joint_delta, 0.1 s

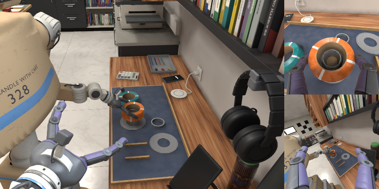R joints 51 79 -42 111 -22 51 -168, 378 -229 529, 16 98 -7, 90 -17 -39, 126, tips 0 -74 146, 0 74 147. L joints -25 -6 9 116 16 -38 88, 342 402 102, 69 34 -63, 44 -90 0, 110, tips 0 63 147, 0 -63 147. Torso joints 592. Base. Camera 532 -587 850, -12 83 -54, 99 15 1

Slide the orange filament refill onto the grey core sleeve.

R501500500500500500501500 L500507493485503512510486t500469501i500548497
